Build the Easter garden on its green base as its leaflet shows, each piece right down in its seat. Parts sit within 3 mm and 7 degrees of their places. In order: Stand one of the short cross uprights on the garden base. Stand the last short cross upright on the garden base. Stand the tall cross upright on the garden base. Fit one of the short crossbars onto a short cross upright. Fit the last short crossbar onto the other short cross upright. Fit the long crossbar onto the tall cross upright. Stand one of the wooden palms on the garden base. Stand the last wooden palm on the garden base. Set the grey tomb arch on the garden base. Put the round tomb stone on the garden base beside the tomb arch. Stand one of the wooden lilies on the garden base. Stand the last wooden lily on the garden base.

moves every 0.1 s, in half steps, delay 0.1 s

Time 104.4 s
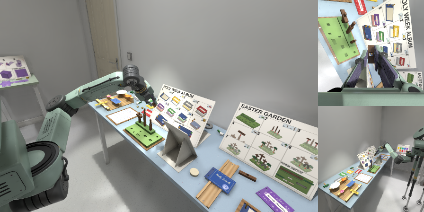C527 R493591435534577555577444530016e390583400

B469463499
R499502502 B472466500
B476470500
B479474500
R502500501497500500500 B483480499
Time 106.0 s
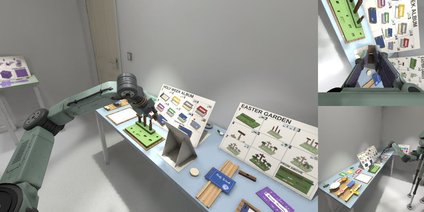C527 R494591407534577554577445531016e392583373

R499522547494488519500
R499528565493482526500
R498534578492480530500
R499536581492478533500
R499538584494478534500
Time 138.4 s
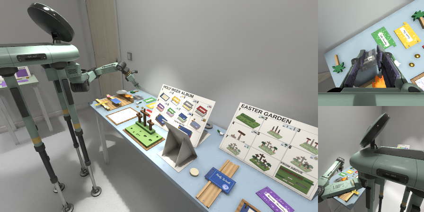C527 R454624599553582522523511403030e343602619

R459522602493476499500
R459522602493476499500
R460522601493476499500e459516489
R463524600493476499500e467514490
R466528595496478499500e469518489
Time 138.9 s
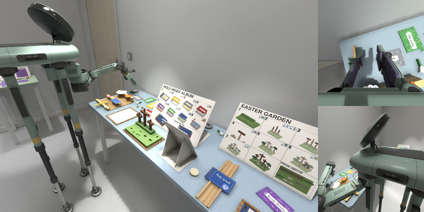C527 R443631628548583527545503411030e327610616

R475536571497484500500e481520491
R486542546497490500500
R497536521
R501528508
hold
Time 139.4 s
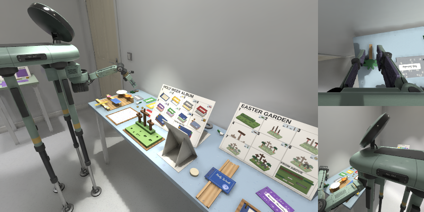C527 R438639641545584529554500416030e325614614

R501504498
hold
hold
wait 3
R507514504501498498490
R512528508
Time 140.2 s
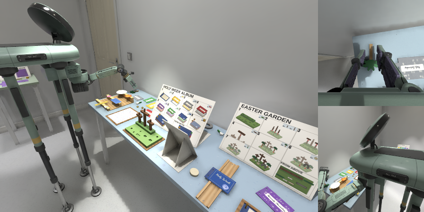C527 R439641642545584529554500416030e325615614

R515538507500500500500
R512536508
R507532504
R503528503
R500520500
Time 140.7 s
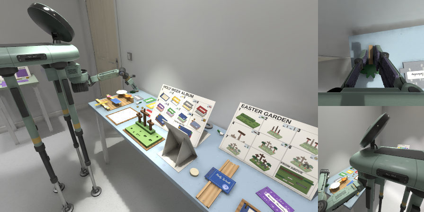C527 R442650643546584530554500416020e327620614

R498512499500500500496
R495506496
R493502496
hold
hold
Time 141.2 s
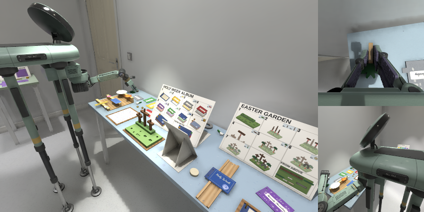C527 R440652643546584530554500416016e325622613

R500500500
R500500500500500500484
hold
hold
hold
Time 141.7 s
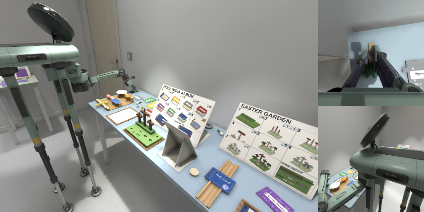C527 R440652643546584530554500416011e325622613

hold
hold
hold
hold
R498488499
R497474497
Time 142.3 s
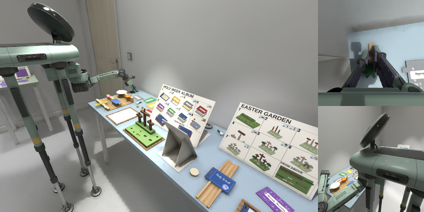C527 R440652643546584530554500416011e325622613

R493452496
R491436492
R492428485498498499500e496458507
R497430473494494498500
R505444457487486494500
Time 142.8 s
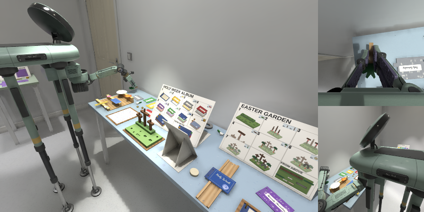C527 R439638640546584530555499417011e325615614

R513458440481478491500
R518470428478474489500
R521472423475472489500
R523476422474472491500
R523476419474472491500e536488510
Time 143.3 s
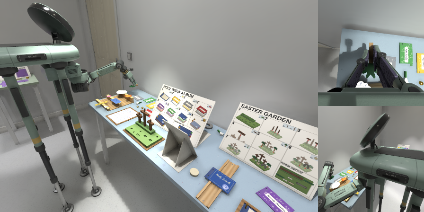C527 R442628623548585524570480432011e330612616

R521474421474472491500
R521474421474472491500
R523472419474472491500
R521474421472470492500
R520474419472470492500
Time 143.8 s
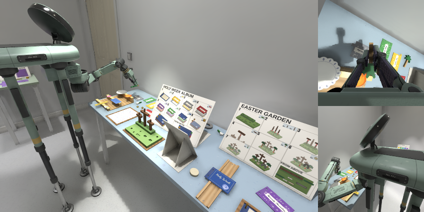C527 R448621603550585517582461458011e340609618

R521476421474472493500
R523474419474472493500e556478503
R521474421473472495500e554474502
R521474421473470495500
R521476421473470495500
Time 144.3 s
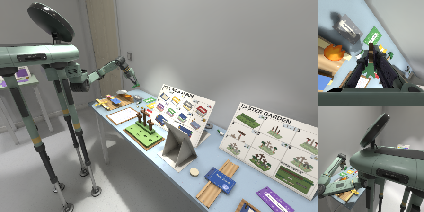C527 R453614582551586511586450491011e354604620

R523472419473470495500
R521472418473472495500
R520474419473472495500
R521474421471472496500e560470486
R523474419471470496500
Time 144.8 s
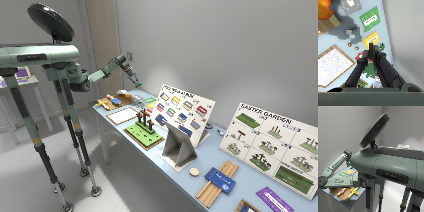C527 R460606559553585503581449530011e374597617

R521474421473470498500
R521474421473472498500
R521474421470472498500
R521474421470472498500
R520474422472472499500
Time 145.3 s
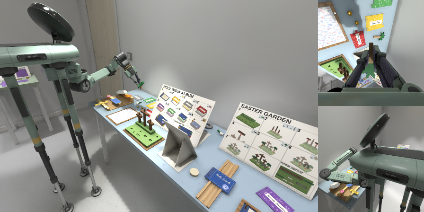C527 R465601540554584497570458558011e388590612

R520472419472472499500e556464463
R521474421473472500500
R521474421470472501500
R523474419470472501500
R521472421472472502500
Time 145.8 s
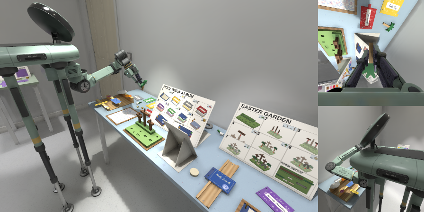C527 R470594520555583490551476582011e403583602

R520472419472472502500
R520474422472474502500e542474452
R521474421472474502500
R521474421470474504500
R520472419470472504500
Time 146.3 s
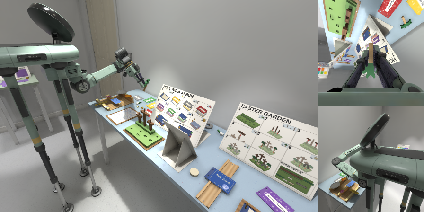C527 R476587499556581483530499595011e416576589

R521472421470472504500
R521472421470474504500
R521474421469474505500e530480441
R521476421472474505500
R520478419473474506500
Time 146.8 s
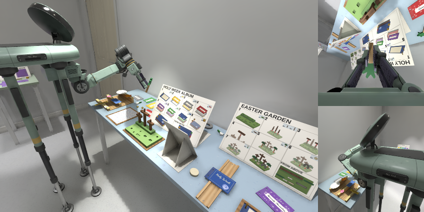C527 R481580478557578476505526597011e425571574

R519490424478474504500
R518516436490472502500
R517542443503470500500
R514566451514472499500e517480422
R512580455523470498500
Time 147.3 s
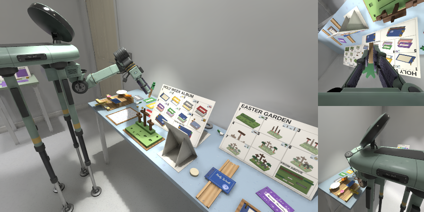C527 R486583461560578484480534592011e432567556

R513586458527470497500
R513586458527470494500
R511586459525470493500e512512391
R510586458526470491500e506520386
R511586457526472488500e503532381
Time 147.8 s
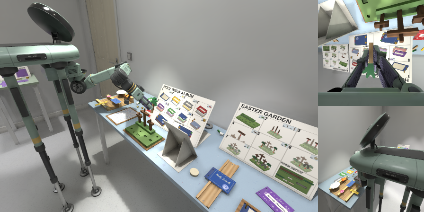C527 R490607449563574522454513588011e436568524

R511584457525472487500e497546381
R511586457525474487500e491556379
R513586458524474484500e483566379
R515580471520480486500e482564402
R517576483516486488500e482558429
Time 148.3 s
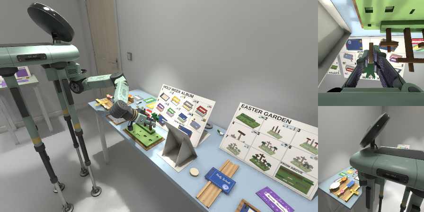C527 R493629438563559551435502576011e434582494

R520568501509492492500
R522562511
R518544516
R511528512
R506512505
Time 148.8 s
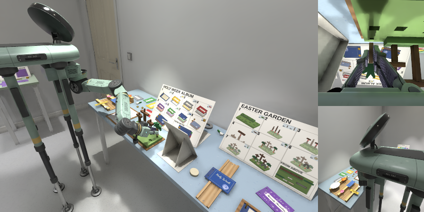C527 R497641440563554556433502574011e433590490

hold
R500500500
hold
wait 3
R497504497
R494506498499500502500
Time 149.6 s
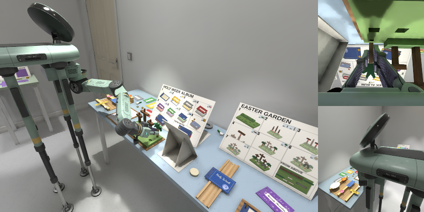C527 R498642440563554556433501574011e434591491

R496508499
R499508502
R500508500
R500506500
R500504500
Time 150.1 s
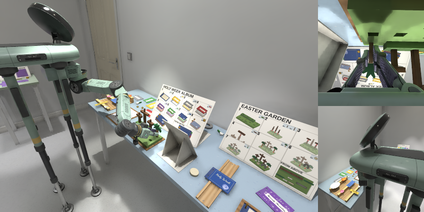C527 R497644440562555556433501574011e434592491

R500506500
hold
hold
hold
R500502500
R500504500
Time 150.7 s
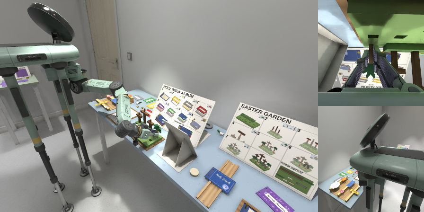C527 R497645440562555556433501574011e434593491

R500506500
R500506500
R500506500
R500506500
hold
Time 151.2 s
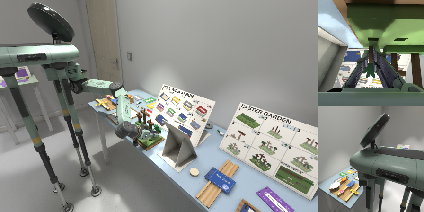C527 R497647440562555556433501574011e434593491

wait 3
R500500500500500500510
R500500500500500500506
hold
hold
R497500497
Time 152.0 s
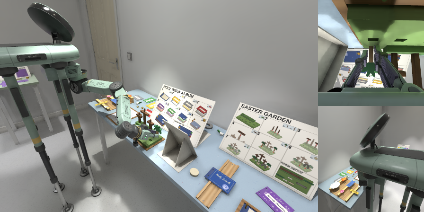C527 R497647440562555556433501574017e434594491

R492500493
R483496486e493492486
R474490475
R464478466
R459466462e482482471
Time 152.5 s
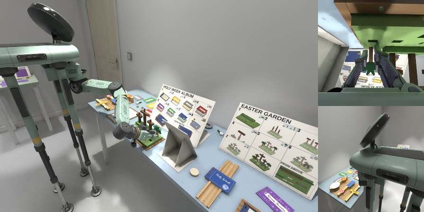C527 R494646437562555556433501574017e432593488

R462460467494502500500e486460483
R467462477486504501500e498454506
R480476493477506502500e514462539
R489490506469510502500
R493498518466512502504
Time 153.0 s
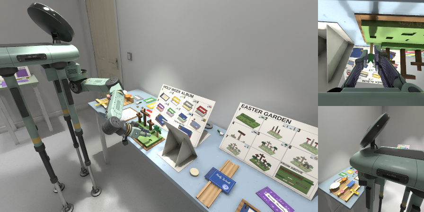C527 R485638430564560549435508576017e431584488

R489496525466512502500
R481490534469510505515
R473482543474506509500e519476601
R467476551475506510520e513476601
R464474554477506512500e507480602
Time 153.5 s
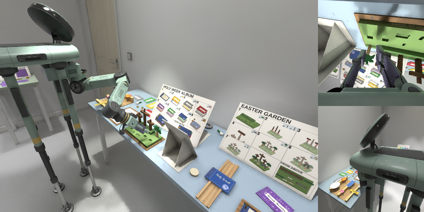C527 R481635437565572524442527576031e438579512

R464472556477506512517e503486603
R466474555478504510500e499492599
R464474554480504511521e494498598
R464474554480506511500e490504597
R466474555478506510517e484508598
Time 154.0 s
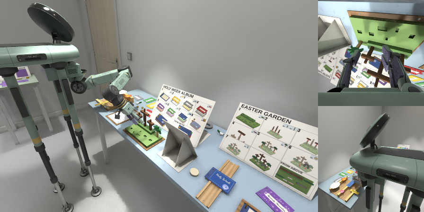C527 R471628452559581503443539572067e438575543

R466474558478506510500e479514604
R469472563478508507512e469518609
R475468574479512503500
R486470586482514500500
R501476599485518503500
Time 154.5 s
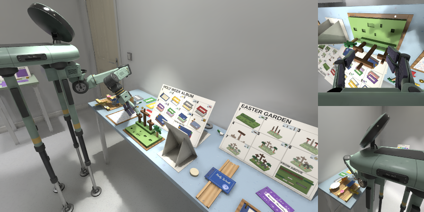C527 R463621467554583484446548569084e432579566

R519492604491518511500e430552614
R534506604499518520500e437550591
R543516606502518525500e445548569
R546520606503518527500e455544551
R546520606506518524500e466528534
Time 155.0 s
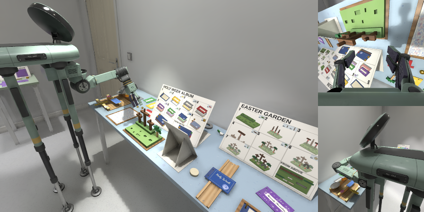C527 R469620495538587470451547574084e414594595

R544518605509514521500e475516523
R543514606513510519500e483502517
R543512609517506514500e484490512
R547516602518506513500e495484503
R555518593518506510500
